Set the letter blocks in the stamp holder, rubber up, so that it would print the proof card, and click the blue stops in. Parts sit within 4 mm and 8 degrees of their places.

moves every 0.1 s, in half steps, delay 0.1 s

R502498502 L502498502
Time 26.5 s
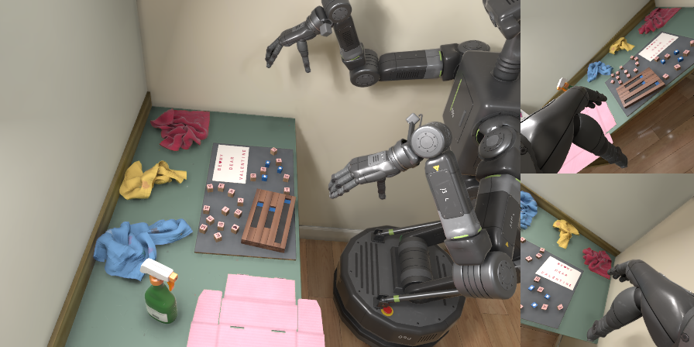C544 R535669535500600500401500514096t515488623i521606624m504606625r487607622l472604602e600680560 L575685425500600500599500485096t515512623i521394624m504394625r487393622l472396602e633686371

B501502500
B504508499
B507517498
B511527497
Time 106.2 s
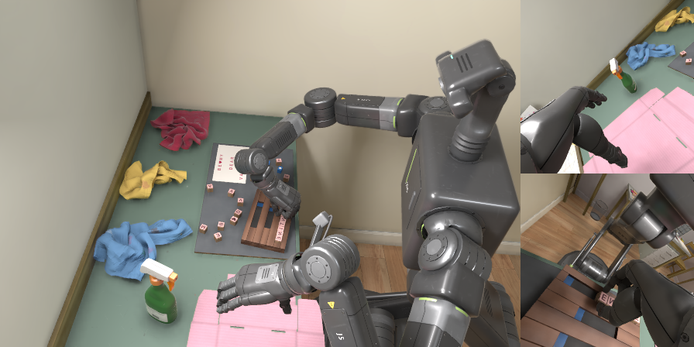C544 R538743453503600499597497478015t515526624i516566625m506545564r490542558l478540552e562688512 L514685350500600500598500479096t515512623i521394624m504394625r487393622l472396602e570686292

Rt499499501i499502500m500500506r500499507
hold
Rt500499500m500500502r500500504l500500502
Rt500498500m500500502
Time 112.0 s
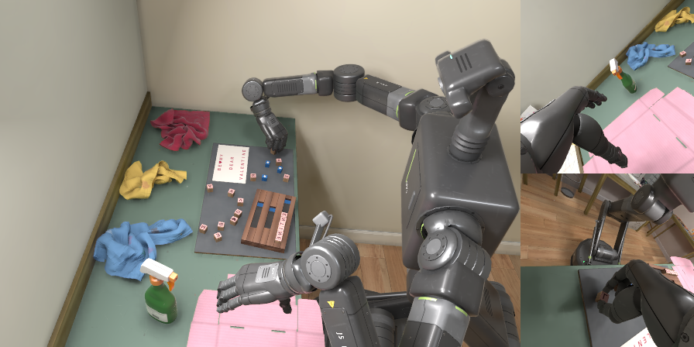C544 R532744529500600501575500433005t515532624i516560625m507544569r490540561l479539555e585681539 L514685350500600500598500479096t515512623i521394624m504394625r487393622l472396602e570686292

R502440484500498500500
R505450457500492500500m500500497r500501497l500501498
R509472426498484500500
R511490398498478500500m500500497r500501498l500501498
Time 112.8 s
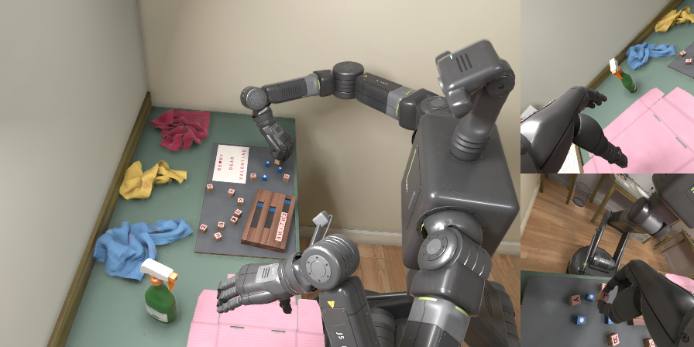C544 R535735500500600501587500450005t515532624i516560625m507545563r490542556l478541551e581679537 L515685350500600500598500479096t515512623i521394624m504394625r487393622l472396602e570686292

R512498375498474500500
R514498377498474500500
R514498377500474500500
R515502381500476500500
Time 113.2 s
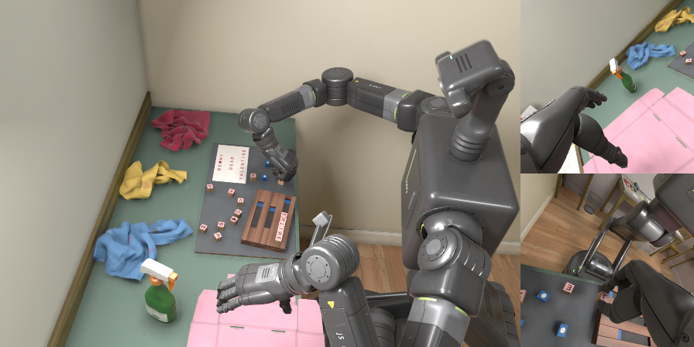C544 R537735477500600500594500466005t515532624i516560625m507545563r490542556l478541551e572681528 L514685350500600500598500479096t515512623i521394624m504394625r487393622l472396602e570686292

R512504388500478500500e447512436
R509506414498482500500e459508447
R507508443498488500500
R505506473498494500500
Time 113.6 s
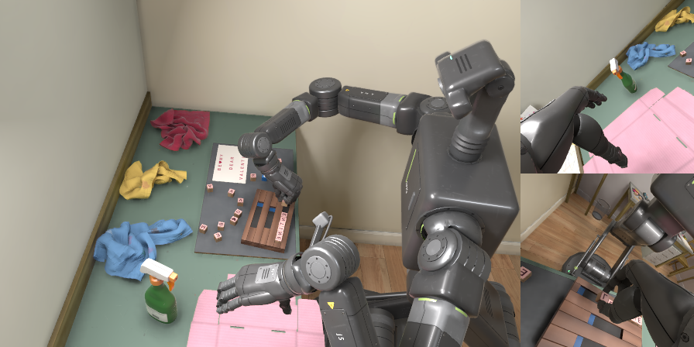C544 R539737459500600500597500478005t515532624i516560625m507545563r490542556l478541551e564684518 L514685349500600500598500479096t515512623i521394624m504394625r487393622l472396602e569686292

hold
hold
R502498502
hold
hold
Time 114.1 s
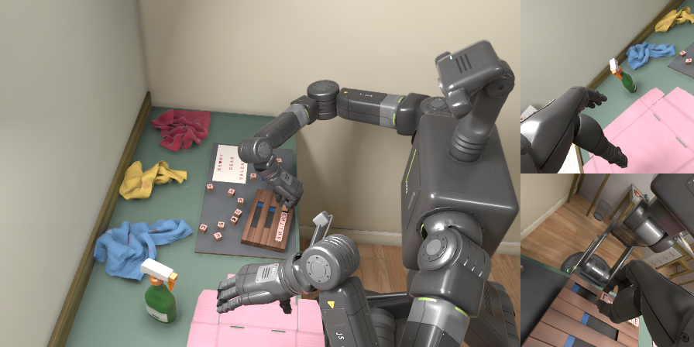C544 R539737458500600500598500479005t515532624i516560625m507545563r490542556l478541551e563684517 L514685350500600500598500479096t515512623i521394624m504394625r487393622l472396602e569686292

hold
hold
R502498504
hold
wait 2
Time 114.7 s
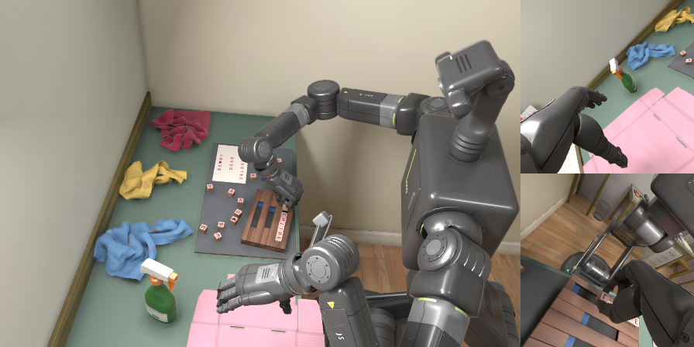C544 R539737458500600500598500479005t515532624i516560625m507545563r490542556l478541551e564684517 L514685350500600500598500479096t515512623i521394624m504394625r487393622l472396602e569686292

hold
R502502500500500498500
R502506500
R502510500499500496500
R502510500499500496500
R502510502
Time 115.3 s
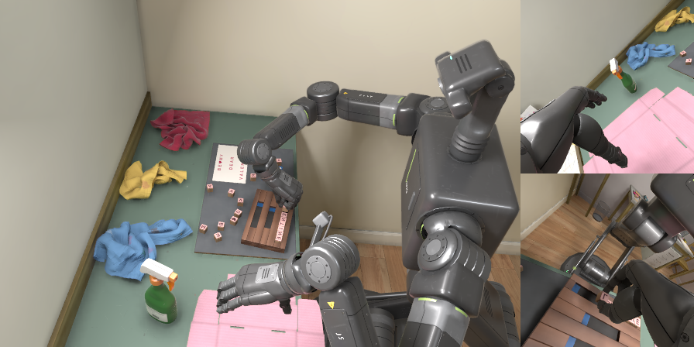C544 R539739458502600500598498478005t515532624i516560625m507545563r490542556l478541551e563685516 L514685350500600500598500479096t515512623i521394624m504394625r487393622l472396602e569686292

R502510502
R502510502
R502510500
R500510498
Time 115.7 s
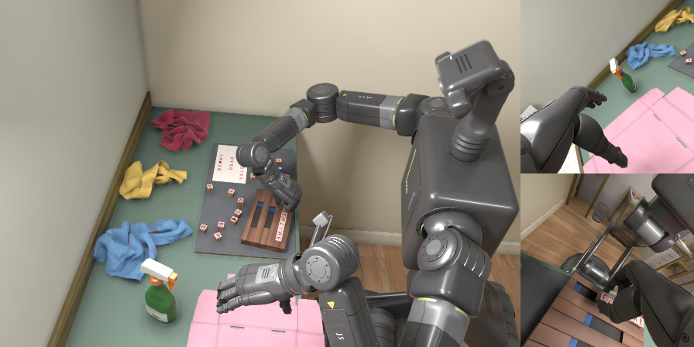C544 R539741458503600500598497479005t515532624i516560625m507545563r490542556l478541551e563686516 L514685350500600500598500479096t515512623i521394624m504394625r487393622l472396602e569686292

R500510498
hold
hold
R502498500
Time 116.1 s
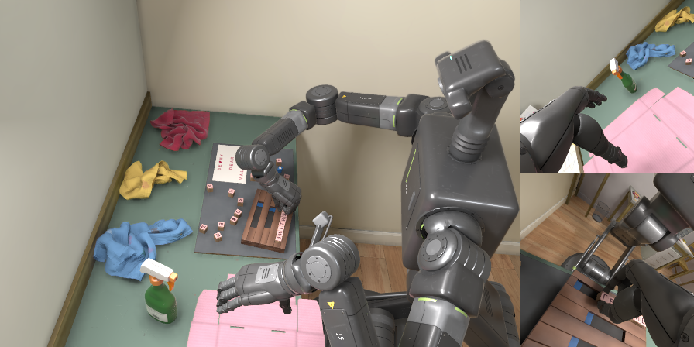C544 R539743457503600500598497479005t515532624i516560625m507545563r490542556l478541551e563687515 L514685350500600500598500479096t515512623i521394624m504394625r487393622l472396602e569686292

hold
hold
hold
Rt501506498i501494498
R502500502t499500500i500499500
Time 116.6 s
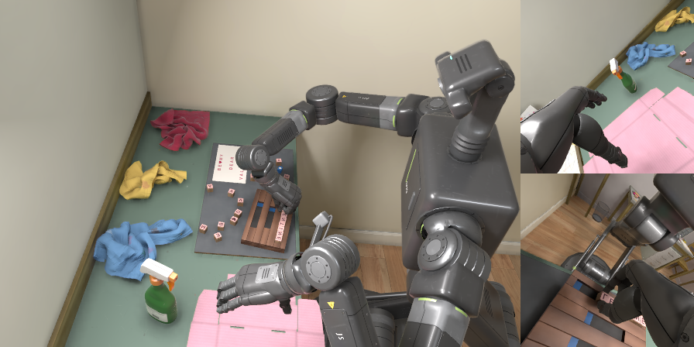C544 R539743457503600500598497479007t515531624i515561626m507545563r490542556l478541551e563687515 L514685350500600500598500479096t515512623i521394624m504394625r487393622l472396602e569686292

Rt500499500i500501500
Rt500499500i500502500
Rt500498500i500502500
Rt500497500i499502500
Rt500494500i499505500m500500502r500499504l500500502
Rt501493501i500505500m499499507l500499503
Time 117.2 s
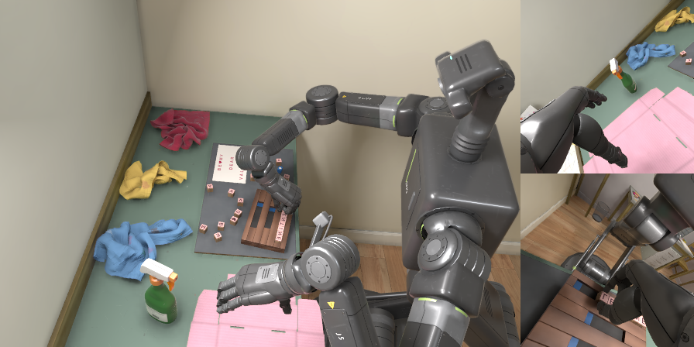C544 R539743457503600500598497479010t515529624i515563626m507545563r490542556l478541551e563687515 L514685350500600500598500479096t515512623i521394624m504394625r487393622l472396602e569686292

Rt500494501m499500505r500497504l501497504
Rt500495501m500500503r500499505l501499505
Rt500496500m500500502
Rm500500502r500501503l500500503
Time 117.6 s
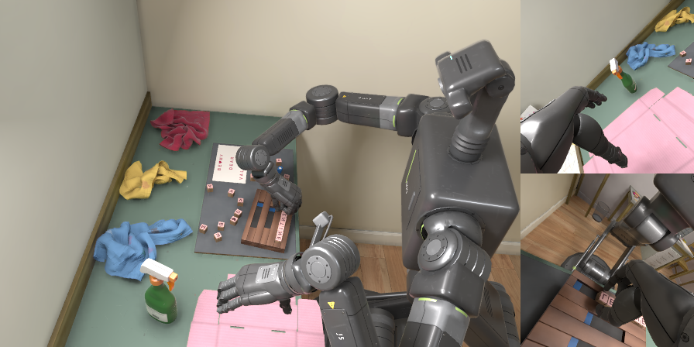C544 R539743457503600500598497479017t515524625i515568626m506544569r490540563l479539557e563687515 L515685350500600500598500479096t515512623i521394624m504394625r487393622l472396602e569686292

Rm500500502r500500502l500500502
Rm500500502r500500502
R502492502m500500502
R502480502t500500501m500500502
R498466502498504500500t500502500m500500502
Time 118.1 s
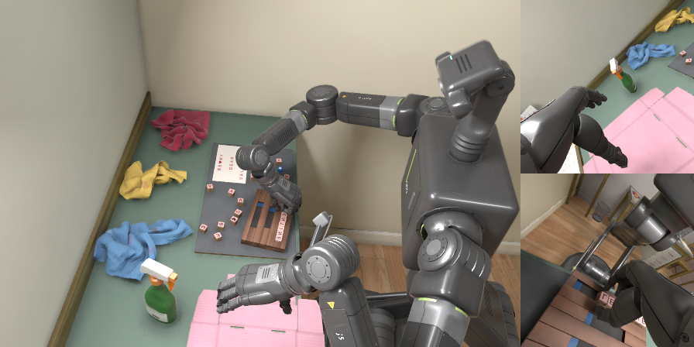C544 R539742457503600500598497479020t515522624i515568626m506544572r490540566l479539559e563687515 L514685350500600500598500479096t515512623i521394624m504394625r487393622l472396602e569686292

R491460505498512500500t500504500m500500502
R476468513500530500500
R457482524500554500500e513486523
R438494532500576502500e520490530
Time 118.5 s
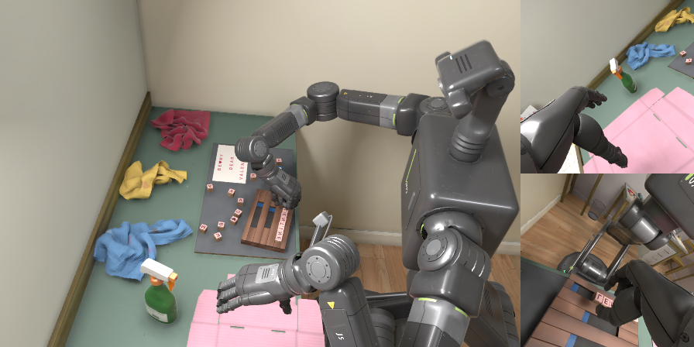C544 R536736459503600499594497467016t515525624i515568626m506544574r490540566l479539559e564684518 L515685350500600500598500479096t515512623i521394624m504394625r487393622l472396602e569686292

R427498540500590502500e524494533
R423498540502596502500e526500533
R421498543502596502500e526500533
R421498541502596502500e526498531
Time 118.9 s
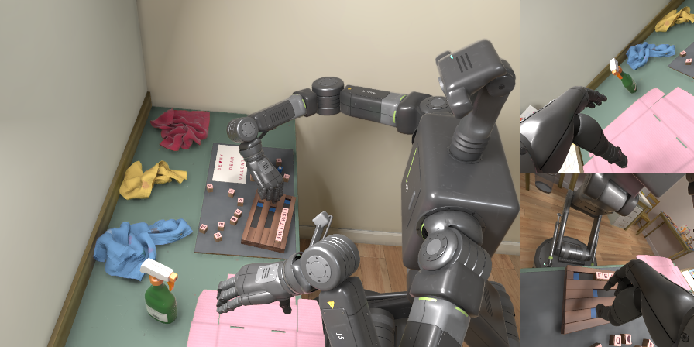C544 R522736465502600499561498421016t515526624i515568626m506544574r490540566l479539559e569683524 L514685350500600500598500479096t515512623i521394624m504394625r487393622l472396602e570686292

R421498541500596502500e526498529
R420502539500596502500e525498525
R423510540502594502500
R436518533502580502500
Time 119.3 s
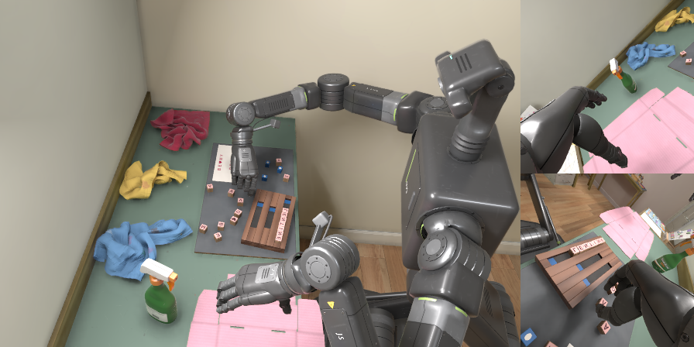C544 R509736472501600499512499401016t515526624i515568626m506544574r490540566l479539559e572683527 L514685350500600500598500479096t515512623i521394624m504394625r487393622l472396602e570686292

R453520524502560502500
R474518514500536502500
R489510506500516502500
hold
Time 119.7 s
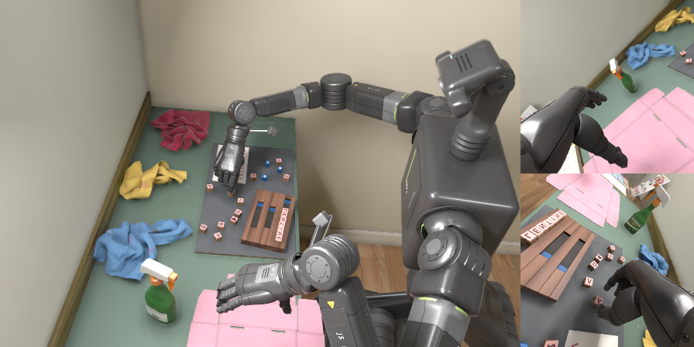C544 R498740477501600500469500405016t515526624i515568626m506544574r490540566l479539559e574684529 L514685350500600500598500479096t515512623i521394624m504394625r487393622l472396602e570686292

hold
hold
R504508501
R504518501
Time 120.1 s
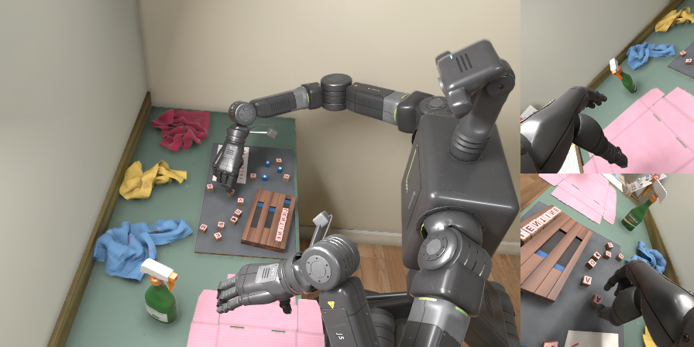C544 R498740477500600500468500405016t515526624i515568626m506544574r490540566l479539559e574685529 L514685350500600500598500479096t515512623i521394624m504394625r487393622l472396602e570686292

R504526501
R502524500
R502520500
R502514500
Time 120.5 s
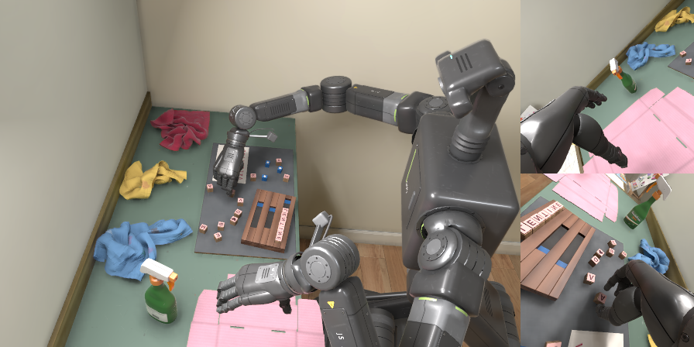C544 R498745477500600500468500405016t515526624i515568626m506544574r490540566l479539559e574687528 L514685350500600500598500479096t515512623i521394624m504394625r487393622l472396602e570686292

hold
hold
R502498502
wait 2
Rt500505500i500494500
hold
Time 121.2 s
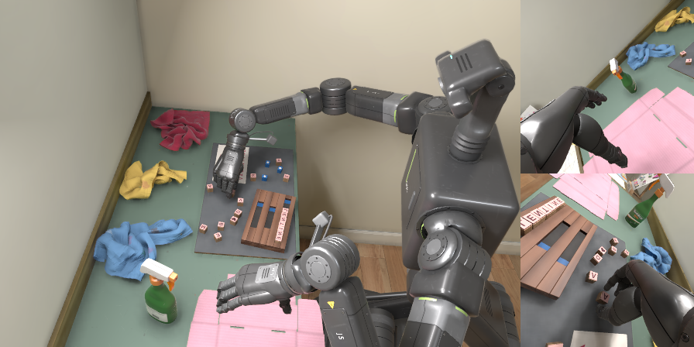C544 R498747477500600500468500405015t515526624i515568626m506544574r490540566l479539559e574688528 L514685350500600500598500479096t515512623i521394624m504394625r487393622l472396602e570686292

Rt500505500i500494500
R502498500t500504500i501494500
Rt500504500i501494500
Rt500502499i500497499
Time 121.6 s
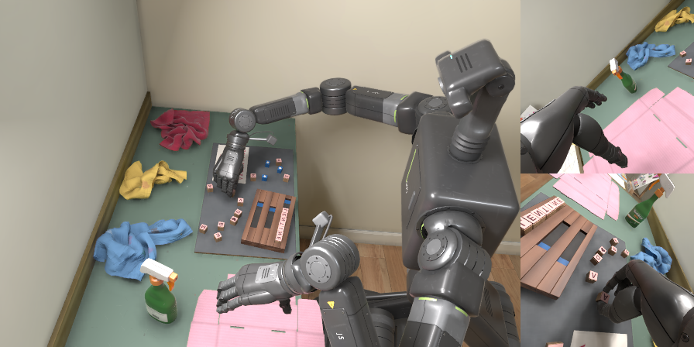C544 R498747477500600500468500405007t515531625i516561626m506544574r490540566l479539559e574688528 L514685350500600500598500479096t515512623i521394624m504394625r487393622l472396602e570686292

Rt500507498i500493497m500500499r500500499l500500499
Rt501512496i502489496m500500497r500500497l500500497
R502490502t501513496i502488496l501500497
R502476502t501514496i502488496m500500497r500500497
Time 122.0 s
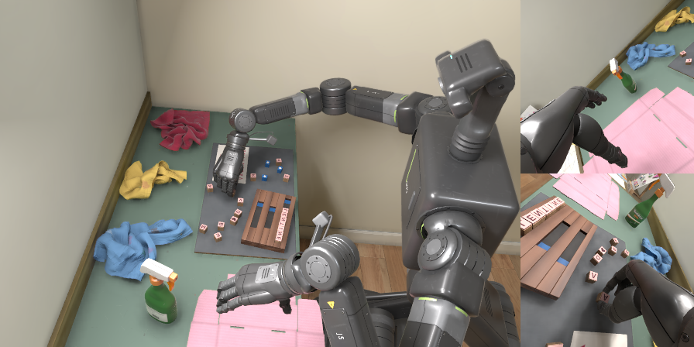C544 R498746477500600500468500405005t515532624i516560625m507544572r491540563l479539557e574688528 L514685350500600500598500479096t515512623i521394624m504394625r487393622l472396602e570686292

R504456501500498500500i502487496m500500497r500500497l501501498e497474508
R506440499500494500500t501513496m500500497l500500498
R519442493500480500500m500500497r500500497l500500498
R537462489500460500500m500500497l500500498
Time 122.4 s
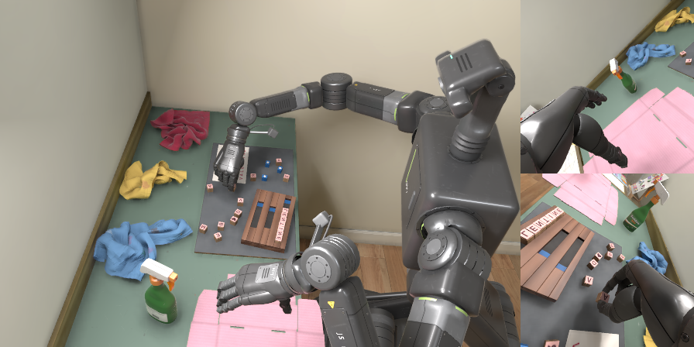C544 R500737477500600500473500404005t515532624i516560626m507544568r491540560l479540554e574683529 L514685350500600500598500479096t515512623i521394624m504394625r487393622l472396602e570686292

R554484483500440500500m500500497r500500497l500501498
R564494480500426500500
R571498475500418500500m500500497r499501498l500501498e484500486
R575498474500416500500e482496484
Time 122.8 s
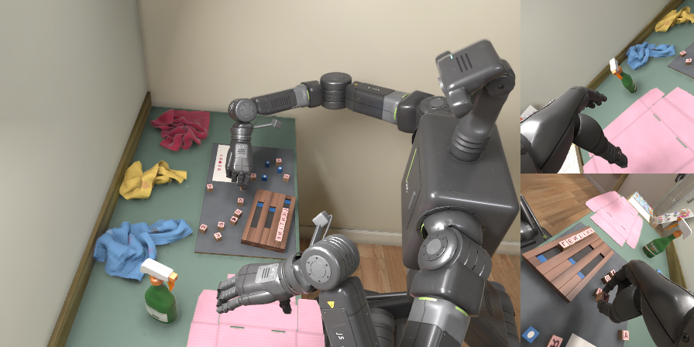C544 R510735473500600500516500401005t515532624i516560626m507544565r490540557l479541552e573683528 L514685350500600500598500479096t515512623i521394624m504394625r487393622l472396602e570686292

R577498474500414500500
R576498476500416498500t502512496m500501499r500502499l500501499
R576498476500414498500
R576500476502416498500
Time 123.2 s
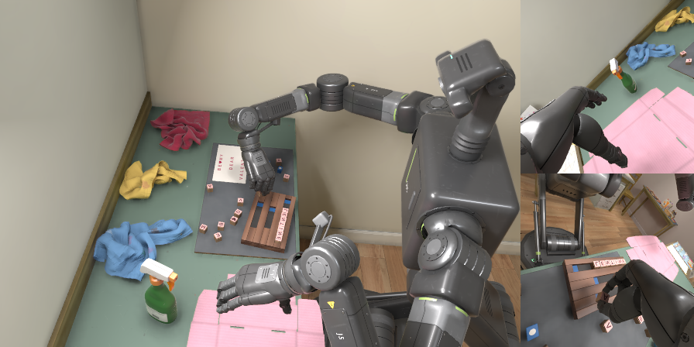C544 R524735468500600500565500424005t516532624i516560626m507545563r490542556l478542551e570683525 L514685350500600500598500479096t515512623i521394624m504394625r487393622l472396602e570686292

R576500476502416500500e479496481
R574502476500420500500e481496480
R562504480500430500500e484498482
R545508486500450498500e488504483
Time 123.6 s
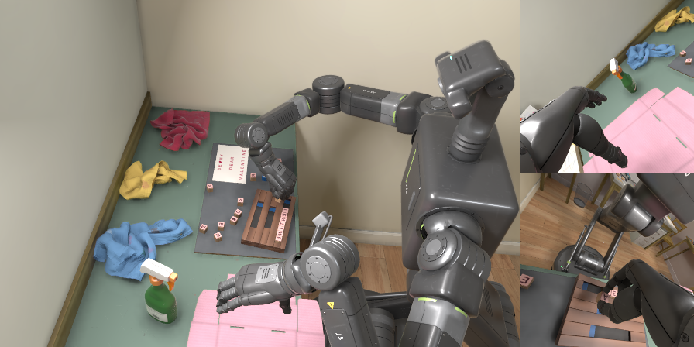C544 R537736463499600500594501466005t516532624i516560626m507545563r490542556l478542551e567683521 L514685350500600500598500479096t515512623i521394624m504394625r487393622l472396602e570686292

R527508492500470498500
hold
hold
hold
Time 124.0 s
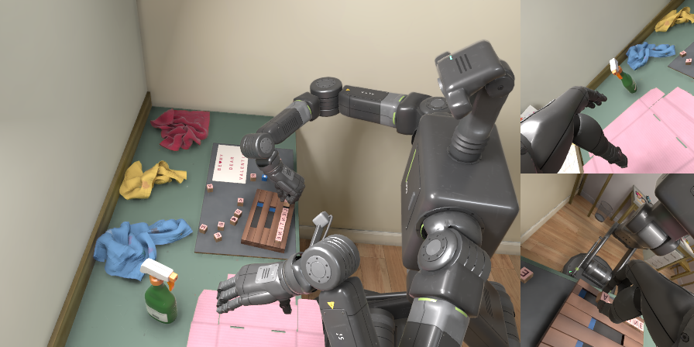C544 R540737462500600500598500479005t516532624i516560626m507545563r490542556l478542551e566683520 L514685350500600500598500479096t515512623i521394624m504394625r487393622l472396602e569686292

R502500502
R502504502500502498500
R500508502499504496500
R500510502498504496500
R500510502498504496500
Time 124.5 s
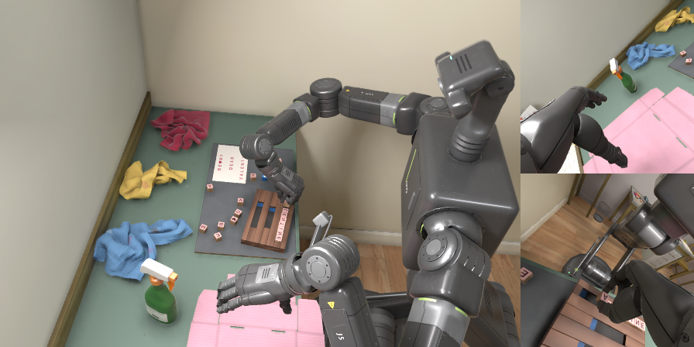C544 R540739462502600500597498478005t516532624i516560626m507545563r490542556l478542551e566684520 L514685350500600500598500479096t515512623i521394624m504394625r487393622l472396602e569686292

R502510502
R502510502
R502510502
R500510500
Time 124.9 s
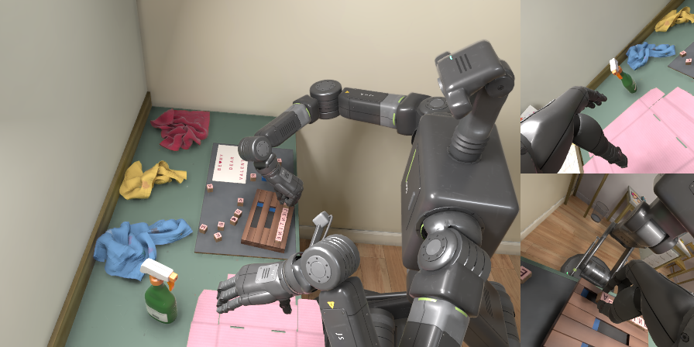C544 R540741462503600499597497477005t516532624i516560626m507545563r490542556l478542551e566686520 L514685350500600500598500479096t515512623i521394624m504394625r487393622l472396602e569686292

R500510498
R500508498
R502504500
hold
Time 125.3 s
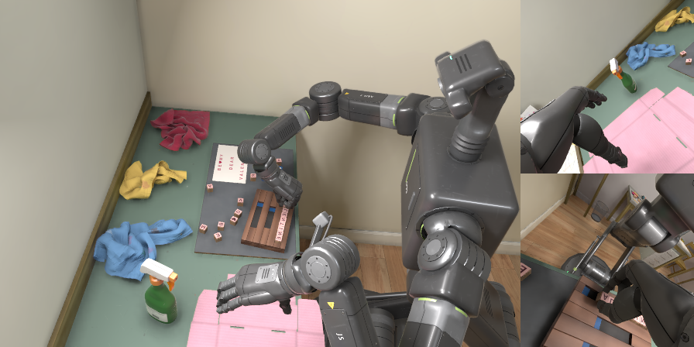C544 R540743462503600499597497477005t516532624i516560626m507545563r490542556l478542551e566687519 L514685350500600500598500479096t515512623i521394624m504394625r487393622l472396602e569686292

hold
Rt502509498i501490497
R502500500t500503499i500497499
Rt500499500i500501500
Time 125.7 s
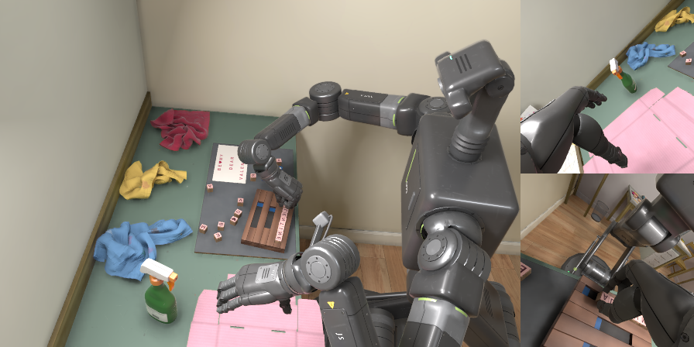C544 R540743462503600499597497477006t516532624i516560626m507545563r490542556l478542551e566687519 L514685350500600500598500479096t515512623i521394624m504394625r487393622l472396602e569686292

Rt500499500i500501500
Rt500498500i500502500
Rt500498500i500502500
Rt500494500i500507500m500500502r500499501l500499501
